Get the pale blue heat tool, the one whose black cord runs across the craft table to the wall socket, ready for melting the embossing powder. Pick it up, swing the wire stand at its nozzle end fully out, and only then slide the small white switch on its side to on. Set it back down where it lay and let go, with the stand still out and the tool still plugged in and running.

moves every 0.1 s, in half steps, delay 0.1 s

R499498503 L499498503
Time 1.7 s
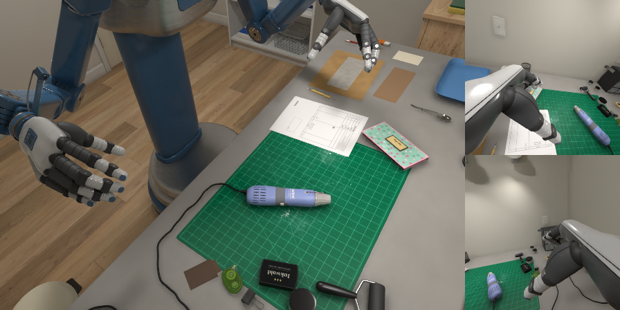C547 R429626366579561502534460415136t521485675i530648677m506649678r482650673l460647646e343658480 L568635467470566431408499540136t521515675i530352677m506351678r482350673l460353646e519670595

Li499500500m500502500
Li497500500m500527498r500515502l500503502
Li494500500m501563479r501559491l502531509
Li493500499m502576446r502583458l509576494
Lm503554440r503569425l510585454
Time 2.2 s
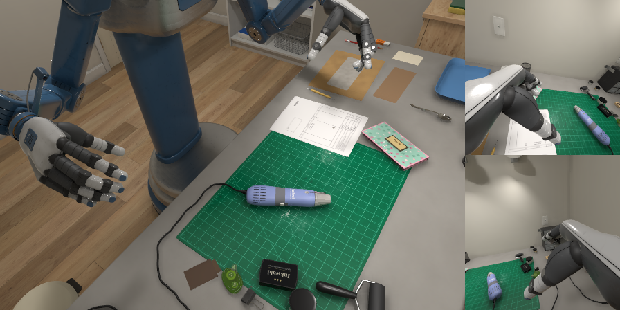C547 R429626366579561503534460415136t521485675i530648677m506649678r482650673l460647646e343658480 L568635467470566431408499539118t521516675i525352677m506401665r483394670l462375654e519670595

Lm502522458r502530436l506553436
Lm501504484r501505467l501513453
Lm500501491r501500492l500499479
Li500499500m500500494r501500497l501499493
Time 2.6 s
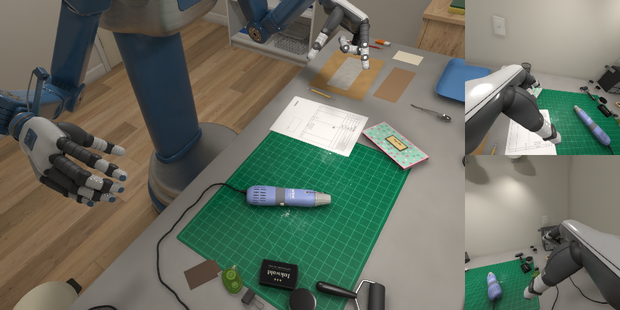C547 R429626366579561503534460415136t521485675i530648677m506649678r482650673l460647646e343658480 L568635467470566431408499539097t521516675i522357678m509438611r485443596l469445591e519670595

R511504502503500503500t500503501i500497501m500496500r500496500l500497501 L501498497499504496500t500497501i500502500l501499495
R529516502508500505500t500507501i500493501m500493500r500493500l500495503 L504498488495510491500t500495501i500503500
R545530500514500509500t500510501i500490501m500490500r500490500l500493504 L507500478492516484500t500496501i500505500
R558538499518500512500t500510500i500490500m500490500r500490500 L509500473490520480500t500496501i500505500
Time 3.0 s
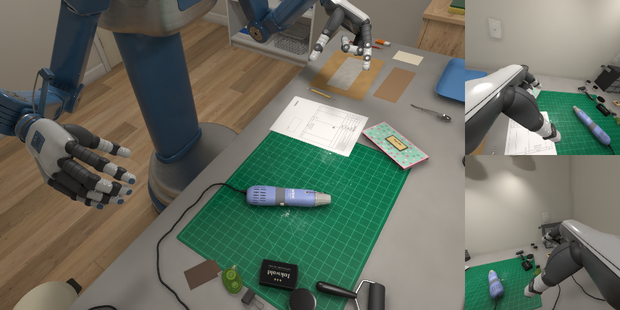C547 R433629366577563506535465413132t521490677i530642678m506644678r482644673l460644648e343658478 L569636464469566432410504544091t522512676i522360678m509438606r486443594l470444585e520670596

R571544501521500515500t500510500i500491500m500489500r500490500l501494503 L509498469487524477500t500494500i500505500
R581552503524502519500t500510500i500490500m500489500r500490500l501494503 L511498462485528473500i500505500
R588554507523504521500t500511500i500490500m500489500r500489500l500492503e524506435 L512500459485530472500t500496500i500505500
R593554509522508524500t500511500i500490500m500490500r500489500l500491503 L511500457485530472500t499496500i499505500
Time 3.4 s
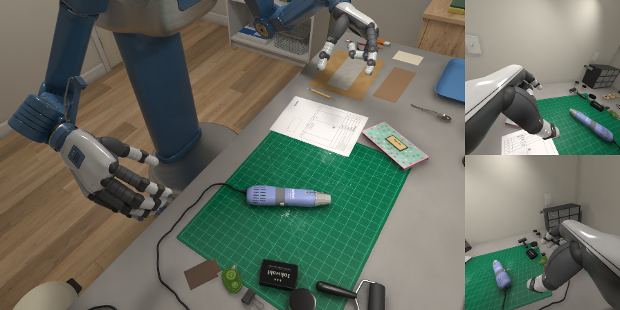C547 R449641366569570518538486409105t521503677i530629678m506629678r482630673l461635652e343657467 L571636456468567433424524560081t522505677i522367678m509438606r486443594l470444585e527667599

R599550513518510525500t500511500i500490500m500490500r500489500l500493502 L512498459482530470500t499495500i499505500
R601548517515514527500t500504500i500499500m500499500r500495500l500493501 L512498459482530470500t500496500i500505500
R600544521511518528500t501517499i500492499m500495499r500496500l500492501 L512498459483530472500t500496500i500504500
R603538527506520528500t499500500i500498500m500497500l500496500 L512498459483530472500t500496500i500504500
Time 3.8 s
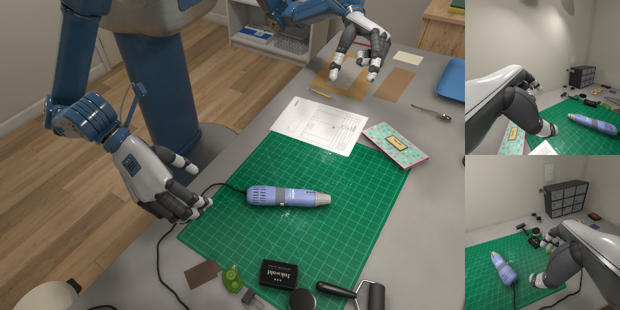C547 R470654369557578524531507405085t521514677i530621678m506621678r482619673l461624655e352659452 L573636446467568434448545572073t521500677i521373678m509438606r486443594l470444585e539661599

R604532531499524526500t500499500i500499500m500499500r500498500l500497500 L514498458483530472500t500496500i500505500e546474469
R604528535494530524500t500495500i500500501m500498500l500499500 L514498458483530472500t500496500e538478455
R592532544488532520500i500499500 L511496457483530472500t500496500i500505500e532482445
R575542555482532514500m500498500 L510496460485530472500t500496500i500505500e525484437
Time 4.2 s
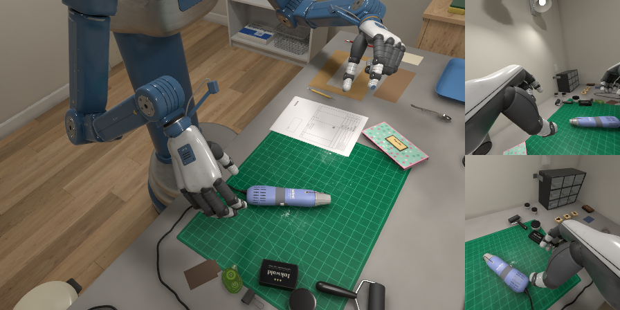C547 R491663375546588513509510401079t521517676i530617679m506617678r482617673l461620655e373665443 L576637436466567434477562575065t521495677i521379678m509438606r486443594l470444585e550654593

R551544560479528506500 L507496463485528473500t500496500i500505500
R529536559478522500500 L507496467490524478500t500496500i500505500
R514528553480518497500 L504498473491518482500t500496500i500505500
R504524544483514496500 L505496479492514486500t500496500i500505500
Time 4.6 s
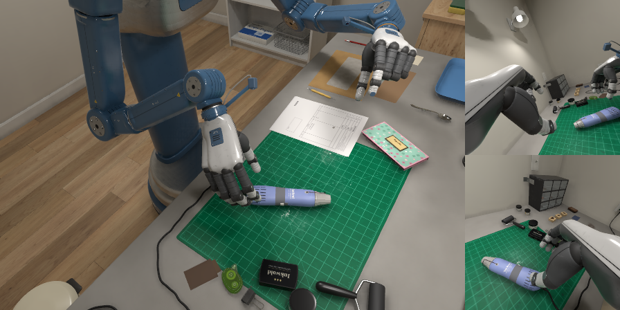C547 R501671385542590490488495401078t522517676i530616678m506616678r482617673l461620655e385671455 L578637427466568435505571571057t521490677i521385678m509438606r486443594l470444585e554651580

R499516530490508497500 L504498488496508491500t500496500i500505500
L500498496499504496500t500496500i500505500
R500502504 Lt500495500i500505500
R498500501 Lt500495500i500505500
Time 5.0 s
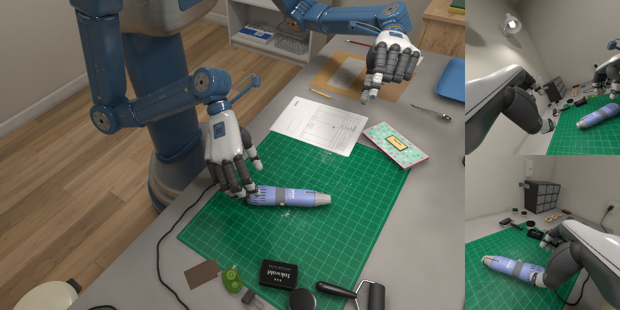C547 R501674390543589482482488402078t522517676i530616678m506616678r482617673l461620655e384673465 L579637425466568435513572568049t521485677i521391678m509438606r486443594l470444585e555650575

L499496503t500495500i500505500
Lt500495500i500505500
Lt500495500i500505500
R497496503 L497494503t500495500i499505500
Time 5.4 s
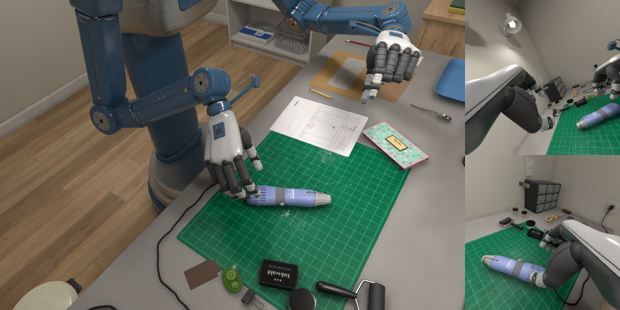C547 R501674390543589482482489402078t522517676i530616678m506616678r482617673l461620655e384673465 L579637425466568435513572568040t521479677i522397678m509438606r486443594l470444585e555650575

Lt500494500i499505500
Lt500494500i500506500
L499498503t500494500i500506500
Lt500495500i500506500
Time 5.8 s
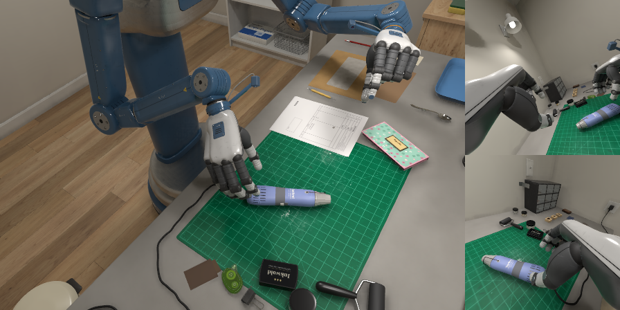C547 R501674390543589482483489402078t522517676i530616678m506616678r482617673l461620655e384673465 L578636425466568435513572568030t521472677i522403678m509438606r486443594l470444585e556650575

Lt500495500i500506500
Lt500495500i500507500
Lt500495500i500507500
Lt500495500i500507500
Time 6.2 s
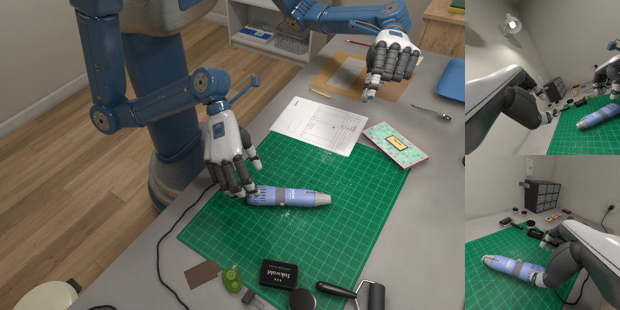C547 R501674390543589482483489402078t522517676i530616678m506616678r482617673l461620655e384673465 L579636425466568435513572568020t521466677i522411679m509438606r486443594l470444585e556650575

Lt500494500i501507500
Lt500494500i501507500
Lt500494500i501507500
Lt500494500i501507500
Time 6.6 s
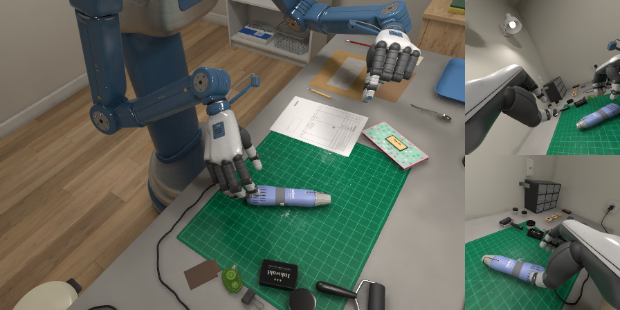C547 R501674390543589482483489402078t522517676i530616678m506616678r482617673l461620655e384673465 L579636425466568435513572568009t521459677i523419679m509438606r486443594l470444585e556650575

Lt500494500i501506500
Lt500494500
Lt500494500
R506510504500500504500 Lt500494500
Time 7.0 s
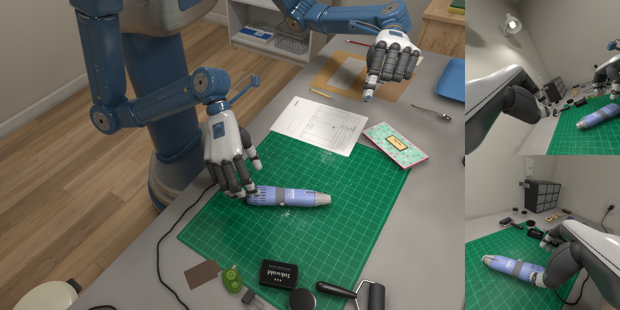C547 R501674390543589482483489402078t522517676i530616678m506616678r482617673l461620655e384673465 L579636425466568435513572568000t522452677i524428678m509438606r486443594l470444585e556650575

R513528506501500515500 Lt500494499
R519544505503500520500e541506484 Lt499494499
R521554505503502520500e539504485 Lt499494500
R517556504502502516500e528504494 Lt500495500
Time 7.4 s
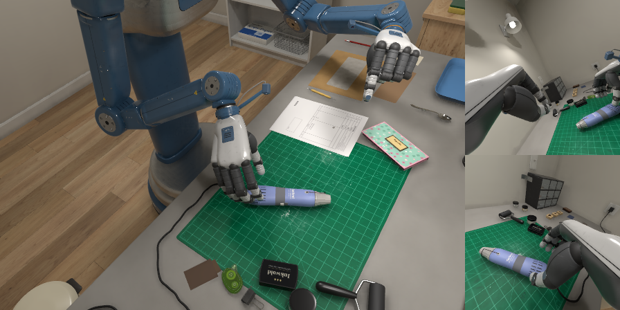C547 R504682391533593484484489402078t522517676i530616678m506616678r482617673l461620655e388674464 L579636425466568435513572568000t521446677i524427678m509438606r486443594l470444585e556650575

R511552502502500510500e515502499 Lt500499500i499500500
R506542500 Lt501497498i500502499m500500499r500500499
R504532500501500502500 Lt500497499m500500498r500500498l501500499
R501518504499500503500 Lt501495499i501504499m500500496r500500497l501500497
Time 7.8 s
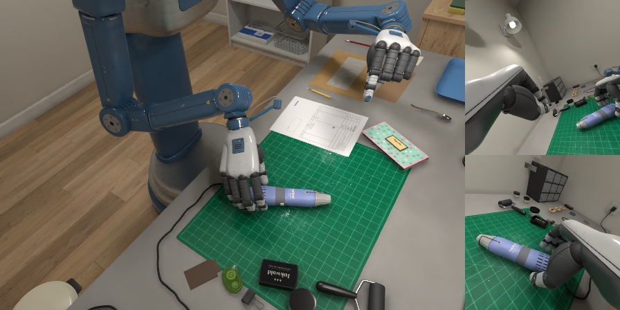C547 R506693391526595485484489402078t522517676i530616678m506616678r482617673l461620655e392674464 L578636425466568435513572568000t521445677i523427678m509438605r486443593l470444585e556650575

R501506502 Lm500500495r500500496l500500496
Lm500500495r500500496l500500496
Lt500497499i500504499r499499497l500499497
Li500503499m500500499r499499499l500499499
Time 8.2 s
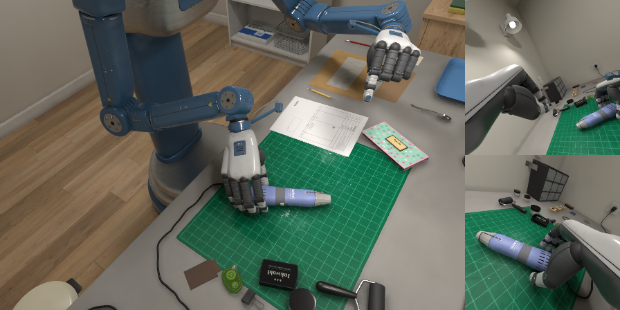C547 R506695391525595484484488402078t522517676i530616678m506616678r482617673l461620655e392674464 L579636425466568435513572568000t521444677i524427679m509438599r486443589l470444580e556650575

Lm500500501r500499501l500500501
Lr500500501
Lt500497499i500501500m500500502r500500501l501501502
Li500500499m500500502r500500502
Li500501499
Lt501496499i501503499m500500499r500500499l500500499
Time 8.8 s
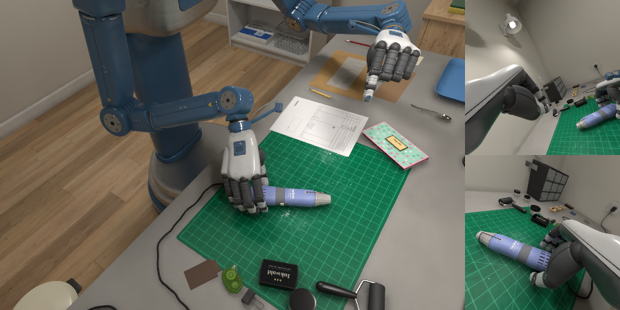C547 R506694391525595484484488402078t522517676i530616678m506616678r482617673l461620655e392674464 L579636425466568435513572568000t521445677i523427678m509438601r486442590l470444581e556650575

Rt500502500i500498500m500499500r500498500l500498500 Lm500500497r500500497l500499498
Rt500505500i500495500m500495500r500495500l500495500 Lm500500497r500499497l500499497
Rr500495500l500495500 Lt500497499m500500497r500499498
Rt500505500i500495500m500495500r500495500l500495500 Lr500499498
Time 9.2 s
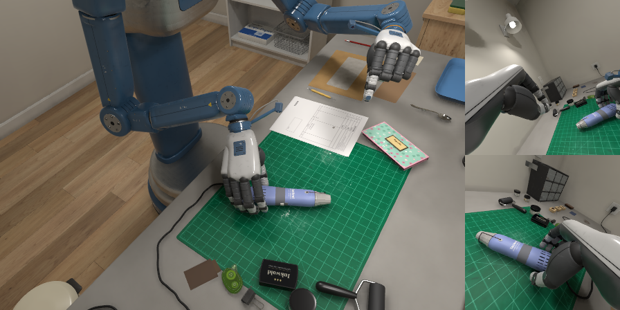C547 R506694391525595484484488402074t522519676i530614678m506615678r482615673l461617655e392674464 L579636425466568435513572568000t521444677i524426678m509438599r486442588l469443580e556650575

Rt500504500i500495500m500495500r500495500l500495500 Ll501500499
Rt500504500i500495500m500495500r500495500l500495500
Rt499504500i500494500m500496500r500495500l500495500
Ri500494500m500496500r500495500l500495500
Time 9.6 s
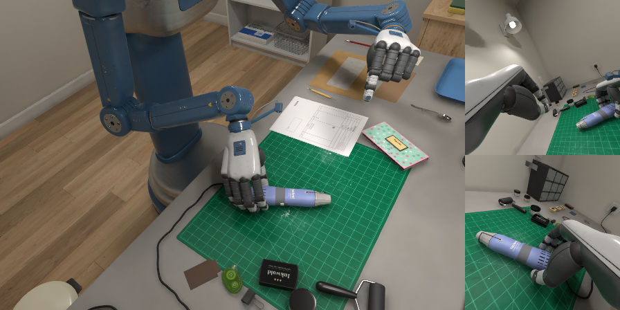C547 R506694391525595484484488402062t522524676i530608678m506608678r482608673l461610655e392674464 L579636425466568435513572568000t521444677i524426678m509438597r486441586l470443578e556650575

Rt500503500i500494500m500496500r500495500l500495500
Rt500499500i500499500m500501500r500495500l500495500
Rt501514498i500493498m500498499r500496500
R499498503t502529494i500486497m500494498
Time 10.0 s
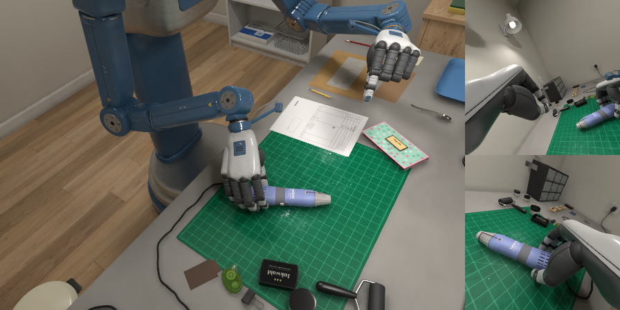C547 R506694391525595484484488402057t521525677i530603678m506605678r482602673l461604655e392674464 L579636425466568435513572568000t521444677i524426678m509438597r486441586l470443578e556650575

Rt503540489i499480495m500490497r500495499 Lt500498499i500503499
Rt503538490r500494498
Rt503538490i499477495m500488498r501493498l500498500
hold
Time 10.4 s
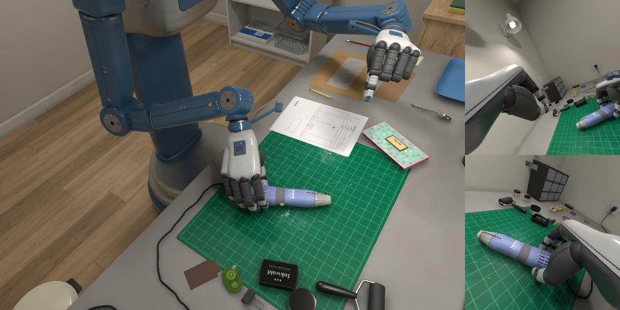C547 R506695391525595484484488402053t522530676i529602678m505605677r482601673l461602655e392674464 L579636425466568435513572568000t521444676i524426678m509438597r486441586l470443578e556650575

Rm501488497r501495499
R498494501 L498498501
R498478501 L493502494t500502499i500497500m500500502r499501502l500500501
R500456500502500499500 L487508488t500512500i498485501m500501504r499500503l501501503
R501436502507496497500e523498476 L483512483t500517500i498479501m500500508r499499505l500501506
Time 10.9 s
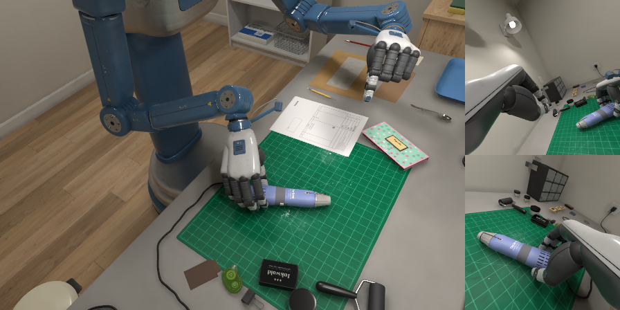C547 R506693391525595484484488402052t522529676i530602678m506604678r482600672l461601655e392674464 L578637425466568435513572568000t521445676i524426678m509438598r486442587l470443578e555650575

R503424501515490494500e523496465 L481514479t500515501i498482500m500501505r500500503
R504436499526484490500e523496465 L480514476m500500503r500500503
R506456498535478484500e520496469 L477516474t500502500r500501502
R507466497538476483500e518496469 L476518471m500499501l501500501
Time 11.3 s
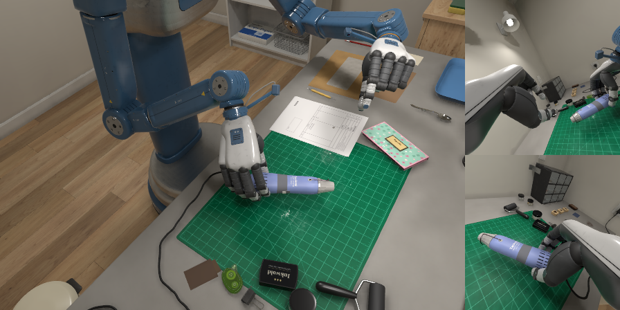C547 R507680392530595497490500400052t522529676i530602678m506604678r482600672l461601655e396674459 L574640420466568435513572568018t521462677i522405679m509439605r486442591l469444584e553651571

R507466497540476482500e525494469 L475520469r500501502
R508464499540476482500e530494467 L476518471
R509466501538476481500t501538489m500489497 L477518474
R509468501536478482500 L479516478
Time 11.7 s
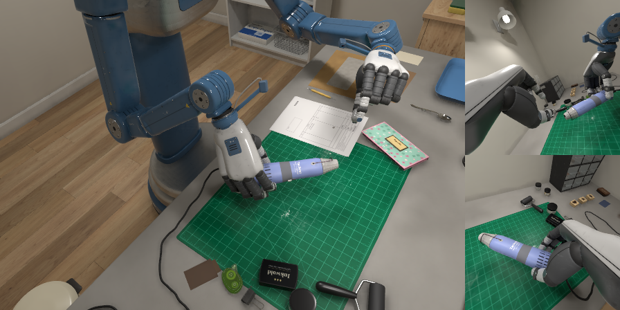C547 R510673393539587531510529405052t522529676i530602678m506604678r482600672l461601655e401673452 L569645413466568435513572568019t521462676i522404679m509438606r486443594l470444585e550653566

R508472499533480485500 L479514480
R506476500527482487500 L485512482
R507480502522486490500e511490468 L488510485
Re499492475 L489506489
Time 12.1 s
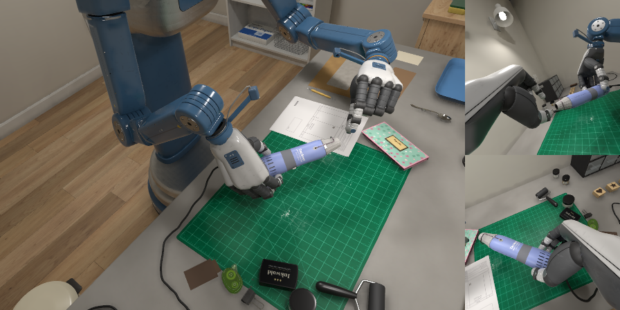C547 R512667394541571557528549418052t522529676i530602678m505604678r482600672l461601655e407671447 L565648408466568435513572568019t521462676i522404679m509438606r486443594l470444585e548654563

R500492500 L488504492
hold
R499496503501500497500
hold
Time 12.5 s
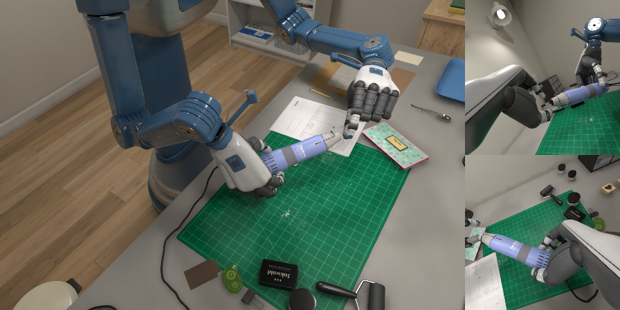C547 R512665394541568561532552421052t522529676i530602678m505604678r482600672l461601655e407670444 L563650405466568435513572568019t521462676i522404679m509438606r486443594l470444585e546654561

hold
Rt500538489 L499498503
hold
hold
R501496502
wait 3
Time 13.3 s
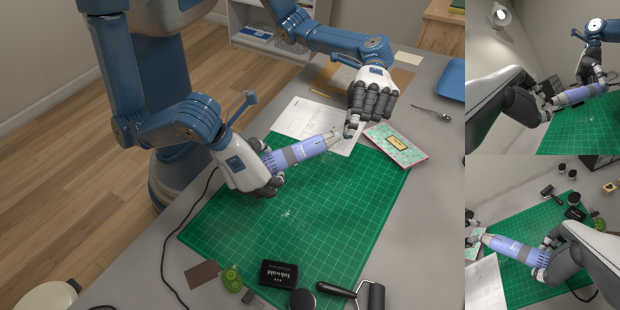C547 R513666394541567562532553421052t522529676i530602678m505604678r482600672l461601655e407670444 L563650405466568435513572568019t521462676i522404679m509438606r486443594l470444585e546654561

L493506498497498508500e501500502
L487516494494496513500e498504507
L480518493495496508500e490508502
L471512492497498503500e483508496
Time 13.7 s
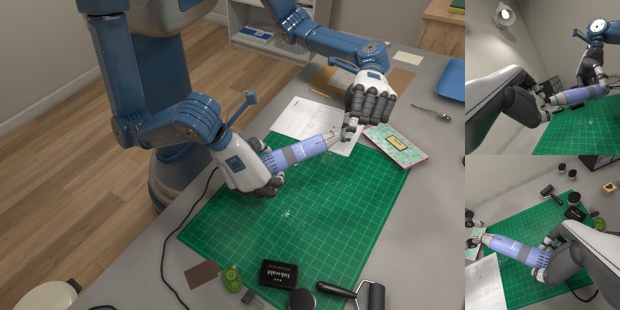C547 R513666394541567562532553421052t522529676i530602678m505604678r482600672l461601655e407671444 L562652404463564433507574567019t521462676i522404679m509438606r486443594l470444585e546655562

L467506493
Rt499538489 L471502498
L481498505
L487494511
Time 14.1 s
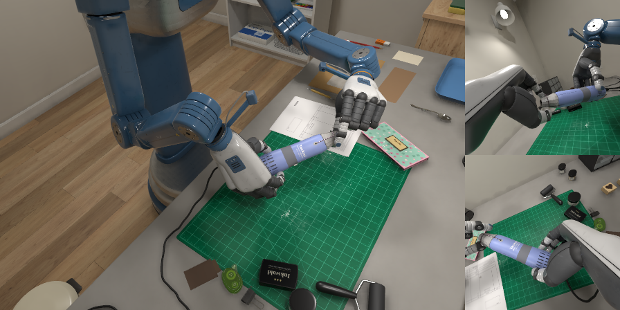C547 R513666394541567562532553421052t521529676i530602678m505604678r482600672l461601655e407670444 L555654402463564432507575566019t521462676i522404679m509438606r486443594l470444585e543656563

L489488517
L488484520
L486480520
R499496503 L484480519
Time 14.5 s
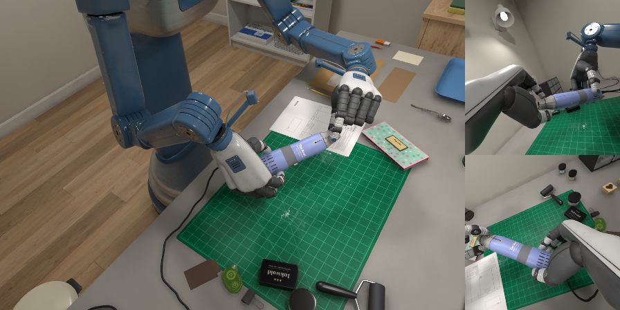C547 R513666394541567562532552421052t520529676i530602678m505604678r482601673l461601655e407670444 L553652406464564432507575566020t521462676i522404679m509438606r486443594l470444585e543657566

L481482518t501499500i500501500
L477486518
L472488515t501498500i500502499
Rt504538490 L471490513i500503499
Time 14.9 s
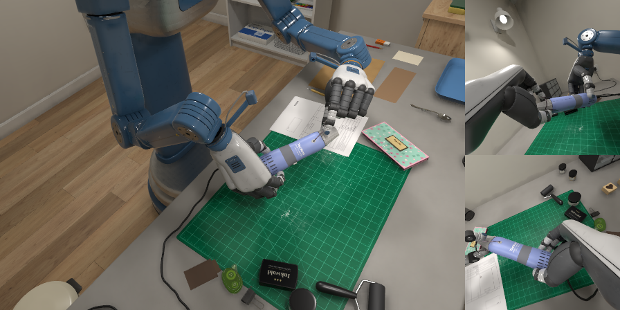C547 R513666394541567562533552421052t519529676i530601678m506605678r482602673l461601655e407670444 L549649409464564432507575566021t521463677i521403679m509438606r486443594l470444585e543658570

L469492510
L471496507t501497500
L472498504t501491498i501507498m500500497r500500498l500500498
L475500503t502486497i502513497m500501495r500500496l501500496
